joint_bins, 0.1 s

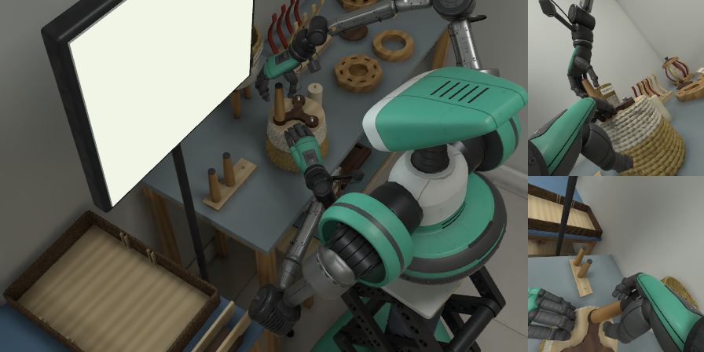R joints 143 30 -143 98 -41 30 167, 539 -81 245, -1 0 -100, 68 73 0, 47, tips 15 16 124, 21 78 125, 4 78 126, -13 78 122, -28 81 109. L joints 29 32 -68 121 139 44 -102, 443 -80 115, 63 -42 -65, -59 28 -75, 79, tips 15 0 124, 21 -94 125, 5 -94 125, -13 -94 121, -28 -95 107. Torso joints 275. Base. Camera -351 832 1506, 45 -43 -78, -72 -69 -4

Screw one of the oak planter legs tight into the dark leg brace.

131 128 130 127 130 132 128 126 128 128 128 128 128 128 128 128 128 128 128 128 128 128 128 128 128 128 128 128 128 128 168 128 128 128 128 128 128 128 128 128 128 128 128 128 128 128 128 128 128 128
